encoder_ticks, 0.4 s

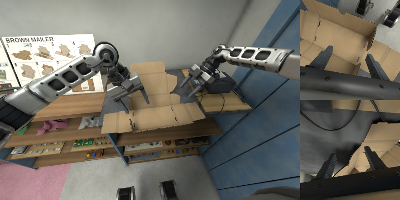R joints 93 50 -108 70 -48 73 -97, 508 -253 878, -9 55 -83, -96 -26 -6, 68. L joints 70 23 -64 100 -92 94 -97, 397 7 919, -15 -32 -94, -20 94 -29, 80. Torso joints 361. Base. Camera 120 -10 1235, 69 -9 -72, -13 -99 0
3104,2619,823,2846,1501,2882,949,68,2840,2314,1314,3190,1001,3121,949,80,361,0,0,2048

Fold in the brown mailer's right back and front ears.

3052,2545,852,2682,1567,2884,995,68,2897,2243,1249,3173,930,3152,843,80,361,0,0,2048
